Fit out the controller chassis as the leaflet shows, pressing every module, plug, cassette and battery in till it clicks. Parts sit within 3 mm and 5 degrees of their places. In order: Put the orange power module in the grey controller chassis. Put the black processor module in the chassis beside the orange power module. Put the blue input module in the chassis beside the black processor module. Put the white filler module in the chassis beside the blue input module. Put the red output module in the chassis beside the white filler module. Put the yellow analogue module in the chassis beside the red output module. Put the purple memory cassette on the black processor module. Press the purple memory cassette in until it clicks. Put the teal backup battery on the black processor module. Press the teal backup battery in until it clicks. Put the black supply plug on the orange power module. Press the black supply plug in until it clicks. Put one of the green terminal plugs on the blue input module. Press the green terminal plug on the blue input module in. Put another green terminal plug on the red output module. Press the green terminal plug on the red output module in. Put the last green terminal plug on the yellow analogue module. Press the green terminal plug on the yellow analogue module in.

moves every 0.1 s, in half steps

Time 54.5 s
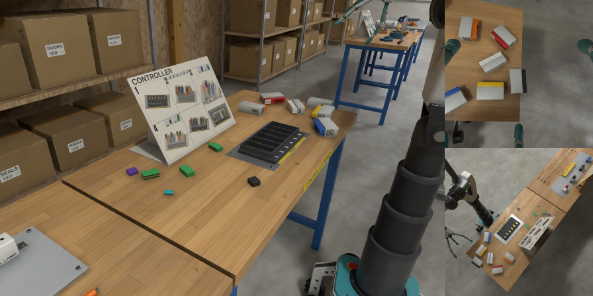C529 R629539584455576546581513557175t500404700i583548700m417548700e747501539

R498498498
B505500494
B518501479
B533502462
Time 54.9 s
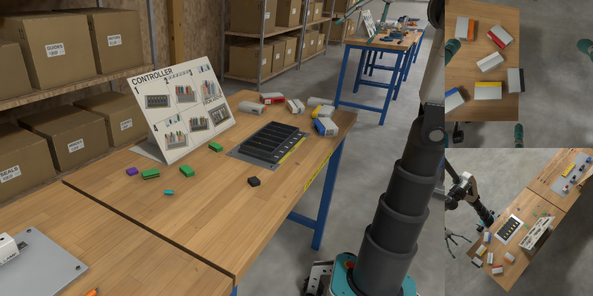C529 R631538586457576548583513553175t500404700i583548700m417548700e747501538

B542502451
B542502451
B534501461
B518501479
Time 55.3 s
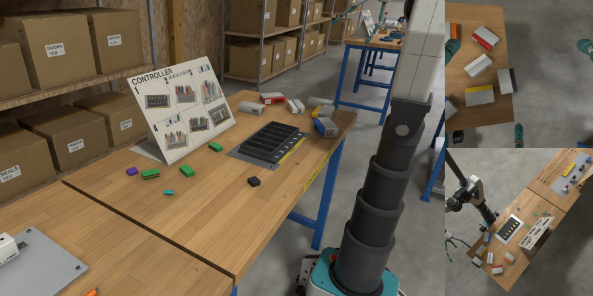C529 R633539593464577553590513543175t500404700i583548700m417548700e743501530

hold
hold
hold
hold
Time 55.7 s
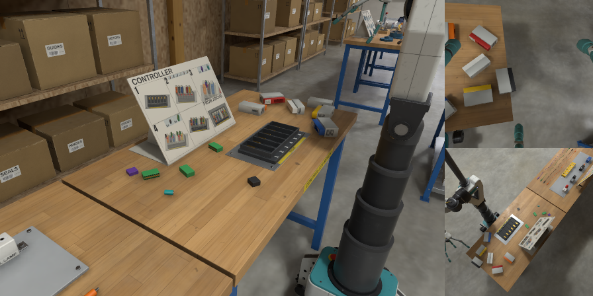C529 R634539593464576553590513542175t500404700i583548700m417548700e743501529

hold
hold
hold
hold
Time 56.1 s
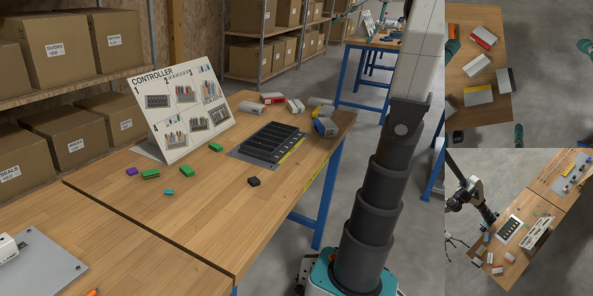C529 R634539593464576553590513542175t500404700i583548700m417548700e743501529

R480512499
R464526500
R440546503492502504500
R423560508482506505500
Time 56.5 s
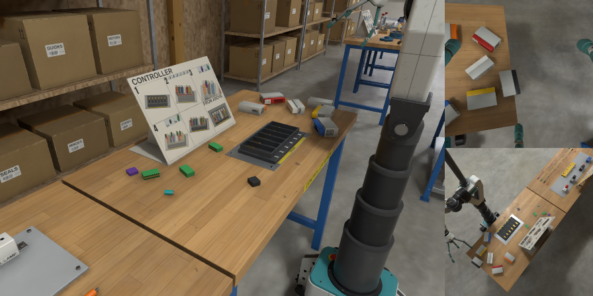C529 R628544593463577552590515541175t500404700i583548700m417548700e741500535

R409572511467510510500
R401578513455514514500
R399578513447516515500
R401578513443520513500
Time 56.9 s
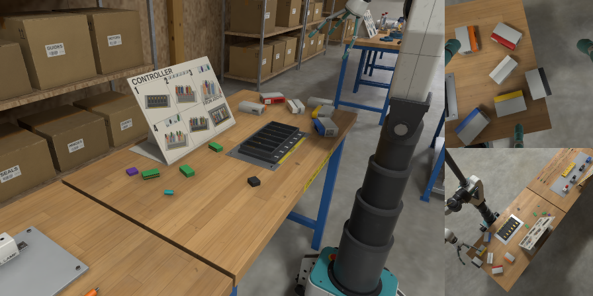C529 R611558595460586533591531528175t500404700i583548700m417548700e729500556

R407576513439520511500
R409576513439522509500
R411574513438524507500
R411574511438524503500
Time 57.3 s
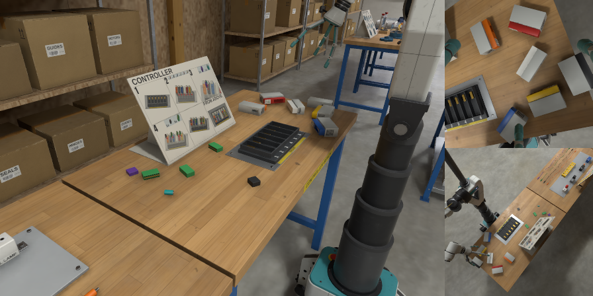C529 R596572596459591505591541501175t500404700i583548700m417548700e714506572

R413574510438524499500
R413574510438524495500
R413576510438524491500
R413576510438522489500
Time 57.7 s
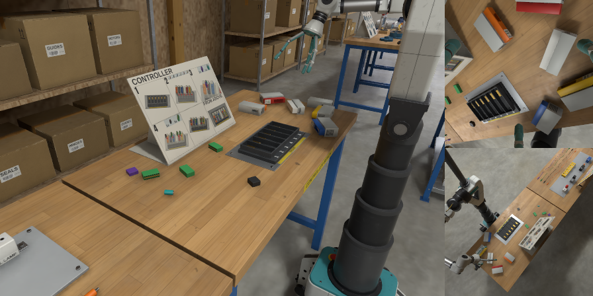C529 R581585596461589475591532474175t500404700i583548700m417548700e696515584

R411580507441522485500e376564544
R411582507443520483500
R412584505447518481500
R416584502451516481500
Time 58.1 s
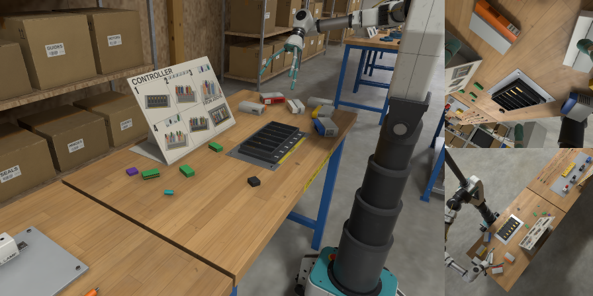C529 R565599596466579450589510456175t500404700i583548700m417548700e672527591

R426580496463512484500
R438572491475510487500
R456554490
R475540487
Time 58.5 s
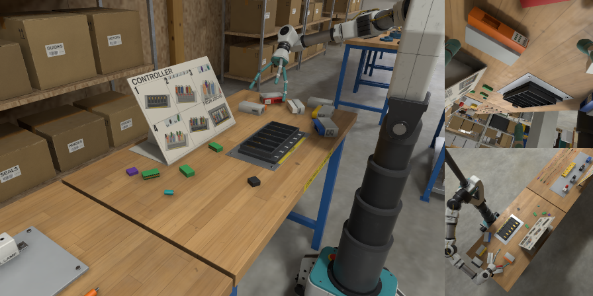C529 R555611595469573439587496451175t500404700i583548700m417548700e653538591

R490520491500502500500
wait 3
R500498496
hold
R500496494
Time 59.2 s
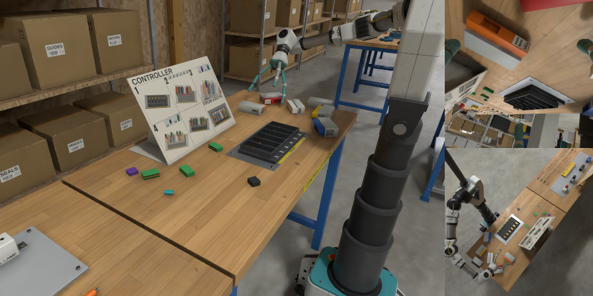C529 R554613594468573439587496450175t500404700i583548700m417548700e651539590

hold
hold
hold
Rt500492497i496498499m504498499
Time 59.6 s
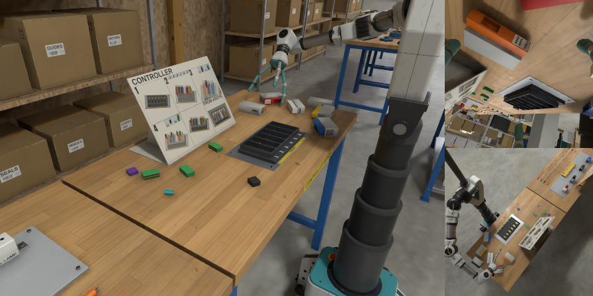C529 R554613594468573439587496450175t500404700i583548700m417548700e651539590

Rt500476489i491495502m509495502
Rt500474488i476486507m524486507
Rt500481491i476486506m524486506
Rt500493496i475486504m525486504
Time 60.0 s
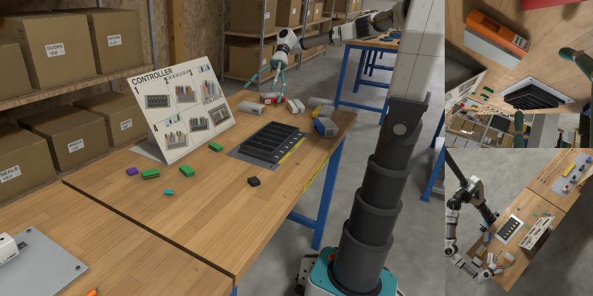C529 R554613594468573439587496450160t500376687i558534706m442534706e651539590

Ri475486502m525486502
Ri476486500m524486500
Ri476486499m524486499
Ri483490497m517490497
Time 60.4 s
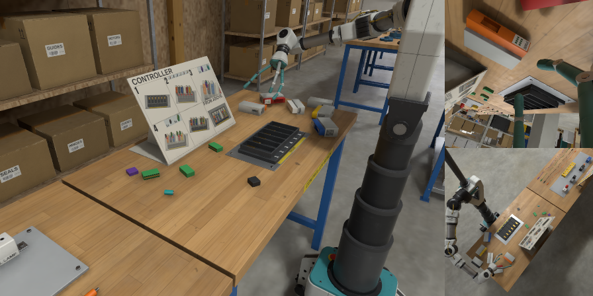C529 R554613594468573439587496450115t500375686i529517706m471517706e651539590

Ri487493496m513493496
Ri491495496m509495496
Ri492495496m508495496
hold
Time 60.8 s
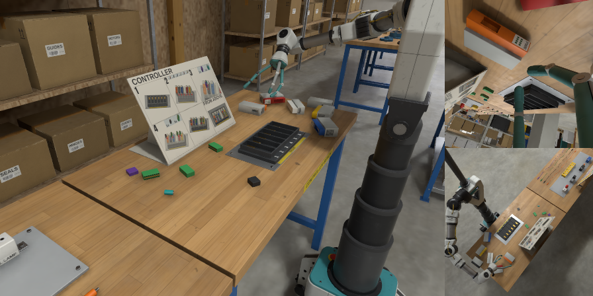C529 R554613594468573439587496450096t500375686i516510701m484510701e651539590

R500498494
R499510490
R495524484
R491540476
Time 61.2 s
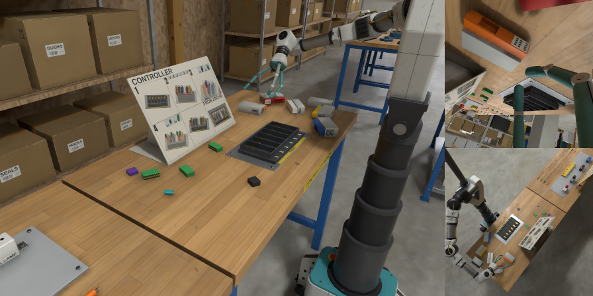C529 R554616593468573439587496450094t500375686i515509700m485509700e651540590

R490550469
R490552467
R488550467
R487544473
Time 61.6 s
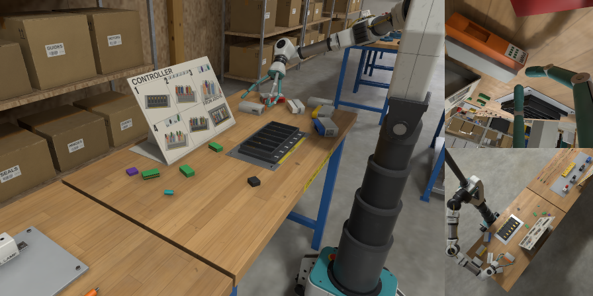C529 R552625588469573439587496450094t500375686i515509700m485509700e649544589

R487534479
R489522485
R490510493
hold
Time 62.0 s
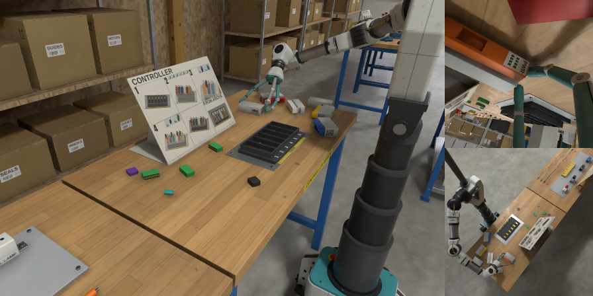C529 R550629586469573439587496450094t500375686i515509700m485509700e647547588

R498500498
hold
hold
Rt500517509
Rt500521511
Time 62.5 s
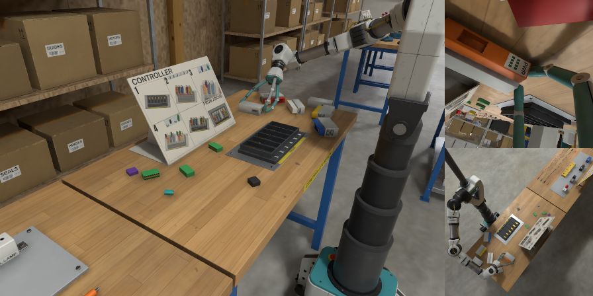C529 R549629586468573439587496450088t500383691i515509700m485509700e647547587

Rt500522510
Rt500526510
Rt500527510i500496499m499496499
Rt500527510i500492498m499492498
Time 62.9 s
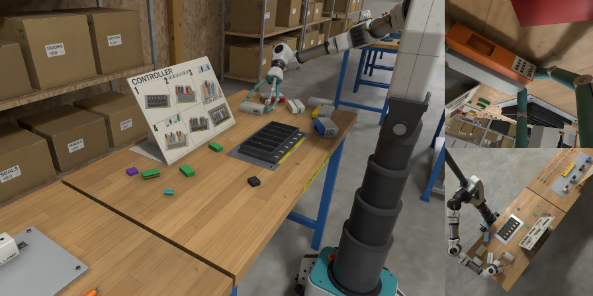C529 R549629586468573440587497450087t500394696i516515701m484515700e647547587

Rt500528509i500485496m499485496
Ri499479495m500479495
Ri497477494m503478495
hold
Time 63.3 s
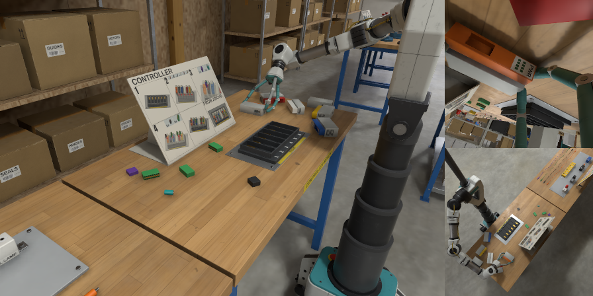C529 R549629586468573440587498450086t500393695i516513699m485513699e647547588

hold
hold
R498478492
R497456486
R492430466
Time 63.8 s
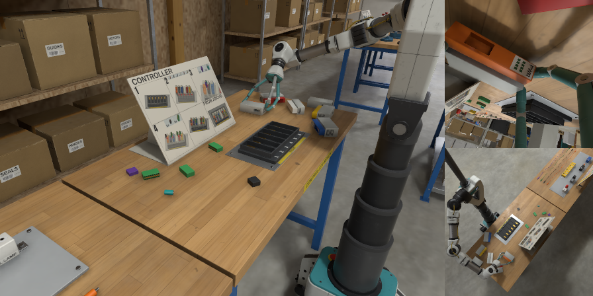C529 R549626585469573440587496450086t500393695i516513699m485513699e648546588

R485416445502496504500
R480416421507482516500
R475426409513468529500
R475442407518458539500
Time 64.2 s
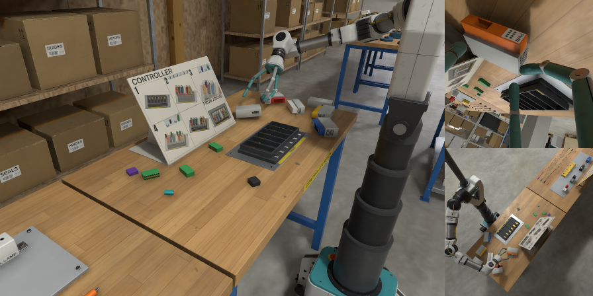C529 R545613572468573440592508461062t500418704i514495695m486496696e652541590

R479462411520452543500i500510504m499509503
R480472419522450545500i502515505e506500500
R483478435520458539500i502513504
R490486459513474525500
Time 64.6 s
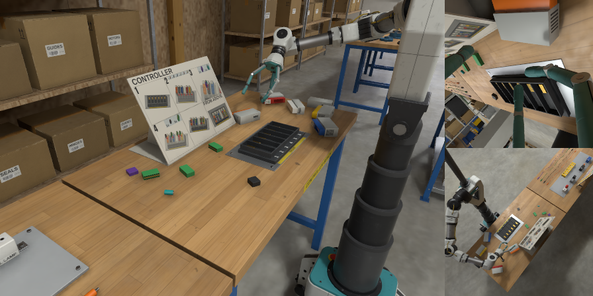C529 R542608560466573440593534489063t500421704i515508699m485509700e654541590

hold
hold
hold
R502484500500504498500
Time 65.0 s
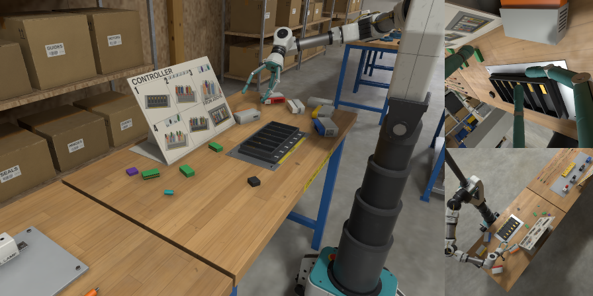C529 R542608559466572440593537492063t500421704i515509699m485509700e654541590

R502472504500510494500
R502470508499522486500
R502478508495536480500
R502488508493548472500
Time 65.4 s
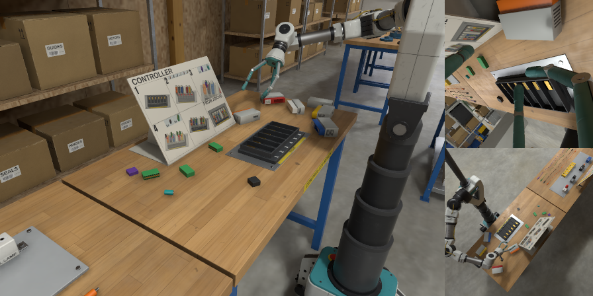C529 R542604561464574444593528477063t500421704i515509699m485509700e655538591

R504494508492556470500
R502498508492560468500
R502502506492562470500
R500506504489562471500
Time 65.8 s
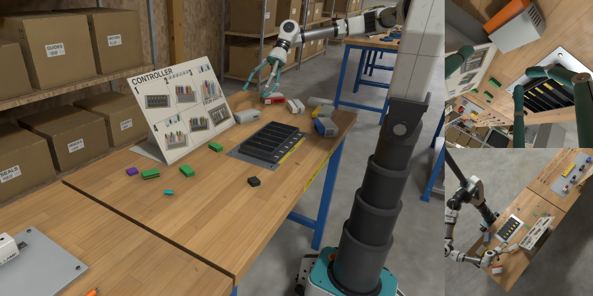C529 R542604563460579454583509444063t500421704i515509699m485509700e658534591

R498512502489562475500
R494520500491554480500
R492528498493542484500
R490532493495526490500
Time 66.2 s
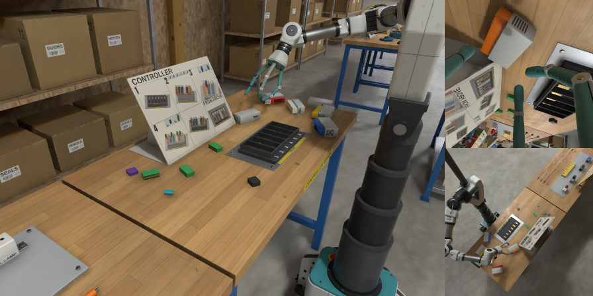C529 R540609564457582462562497422063t500421704i515509699m485509700e660533592

R490530491
hold
R498508494
hold
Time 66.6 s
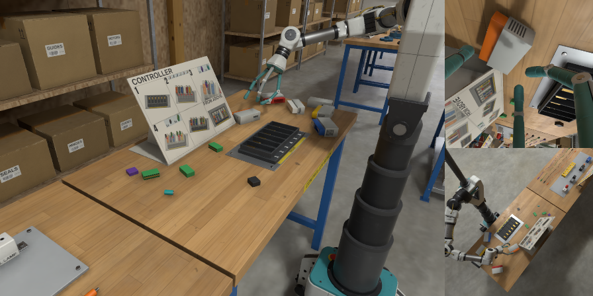C529 R539612563456582463560495420063t500421704i515509699m485509700e658535591

hold
hold
Rt500484495
hold
hold
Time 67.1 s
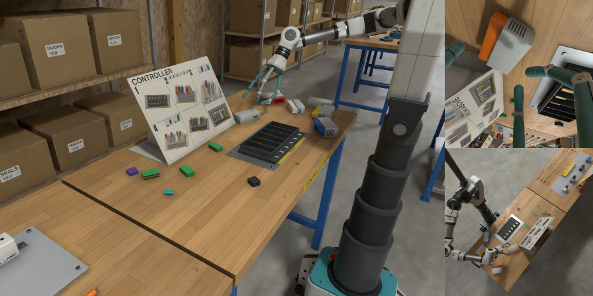C529 R539612563456582463560496420073t500407700i515509699m485509700e658535591

Rt500497499
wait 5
R496512494
R493526490
R487544485
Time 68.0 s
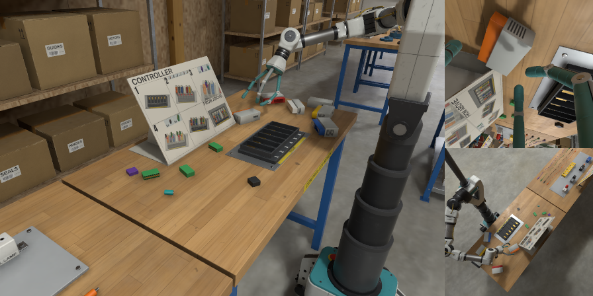C529 R539614563456582463560495420074t500406699i515509699m485509700e657536591

R483552481500502500500
R483558481e476522495
R483556481e476520495
R483546487e478522493
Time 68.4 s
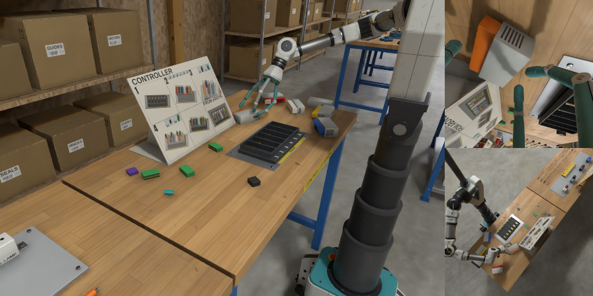C529 R536624560456582463559495420074t500406699i515509699m485509700e653539590

R484536491
R488524495
R492514500
R494504500
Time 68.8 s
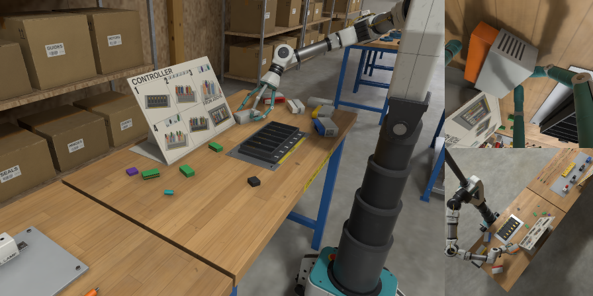C529 R534629560456582463559495420074t500406699i515509699m485509700e650543589

hold
hold
hold
Rt500508501
Rt500526506
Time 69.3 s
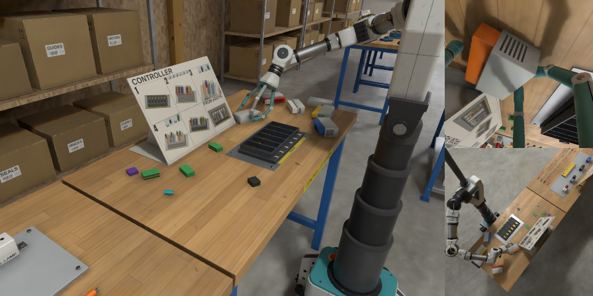C529 R533630560456582463559495420070t500411700i515509699m485509700e650543589

Rt500528506
Rt500528504
Rt500528502
Rt500528501i500496499m500495499
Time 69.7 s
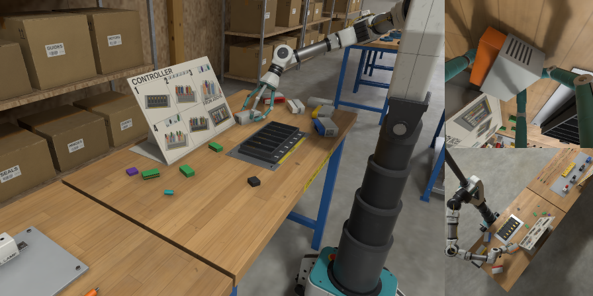C529 R533630560456582463559496420061t500433705i515515700m485515700e650543589

Rt500528501i500490499m500490498
Rt500528500i500482497m501482497
Rt500528500i498478496m502478496
Ri495476495m505476495
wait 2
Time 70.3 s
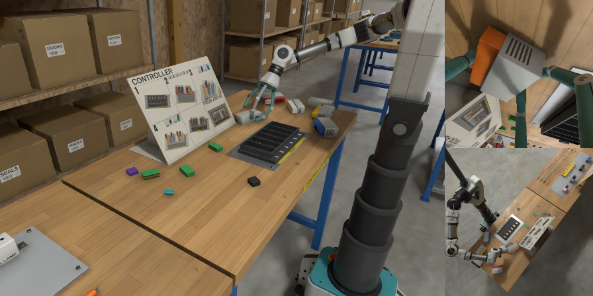C529 R533630560456582463559496420059t500432705i516513700m485513700e650543589

hold
hold
hold
R500496500
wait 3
R500476498
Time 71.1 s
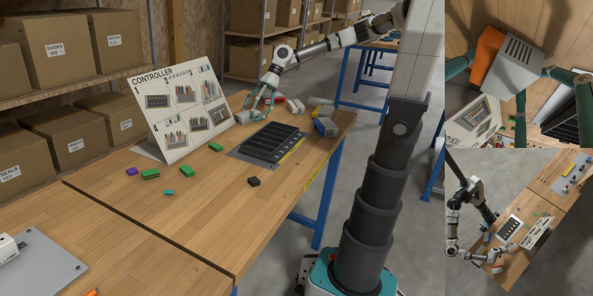C529 R533630560456582463559495420059t500431704i516512700m485512700e650543589

R500452500
R500422506502506500500
R503406510502514496500
R507414516504534492500
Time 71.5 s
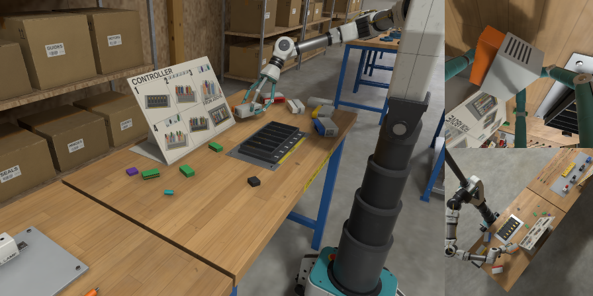C529 R533620562455582465557495418059t500431704i516512700m485512700e652538591

R507434518505552488500
R507462516505566488500
R505478514505572490500
R505490514504574492500
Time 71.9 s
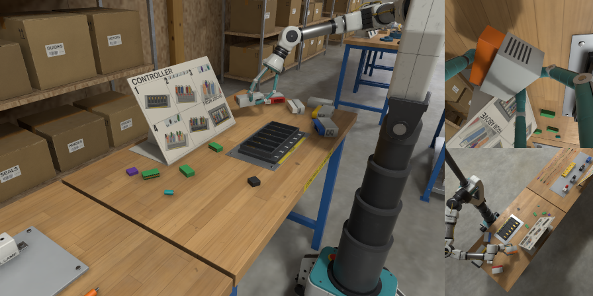C529 R534612566452586483525495403059t500431704i516512700m485512700e654530593

R505496514504574496500
R505504514504574500500
R505512512504574504500e482504499
R503522512504572508500e480510499
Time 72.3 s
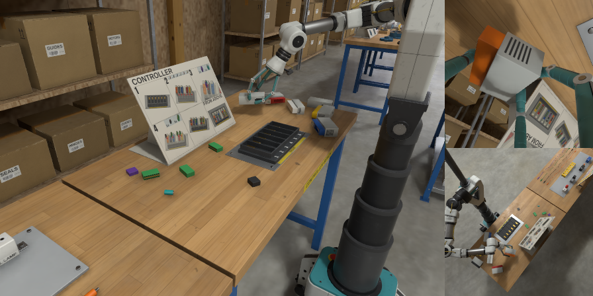C529 R535613571451587507481497402059t500431704i516512700m485512700e652529593

R503532512503568510500
R501544512503554510500
R501552510504540508500
R504550506502524506500
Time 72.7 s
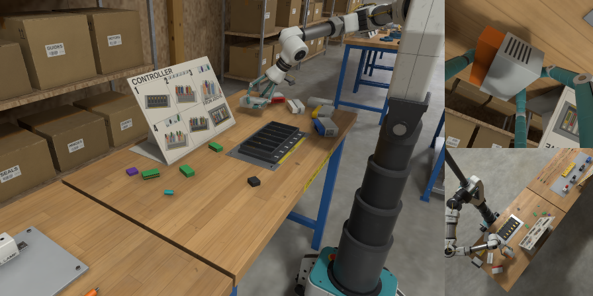C529 R535620575451584525449496414059t500431704i516512700m485512700e648533592

R504540502
R502528498
R500520496502500500500
R502514496
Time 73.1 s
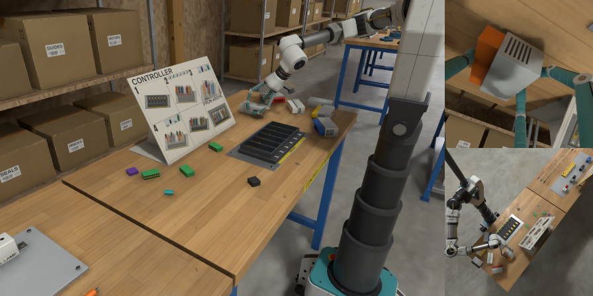C529 R535627576451583527445495417059t500431704i516512700m485512700e647537591

R502510496
R502504498
hold
R500498498
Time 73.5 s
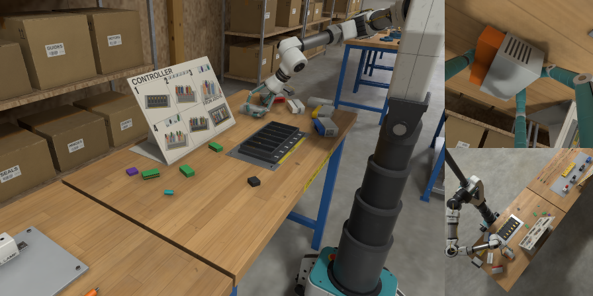C529 R535629576452583528445496416059t500431704i516512700m485512700e647538590

hold
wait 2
Rt500497502i502497500m495496500
Rt500501503i504495499m493494499
Rt500504504i504494499m490493499
